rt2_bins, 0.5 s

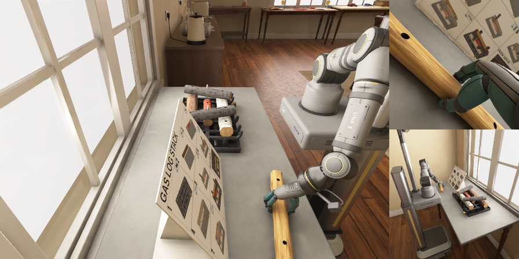R 300 395 798, 0 0 -100, 98 -20 0, 37, tips 13 15 105, 18 64 105, 3 65 105. Base. Camera 540 818 1373, 2 -83 -56, -100 -2 -1

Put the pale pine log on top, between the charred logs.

0 128 127 159 127 126 128 188 128 132 127 128 125 127 128 125 128 128 128 128
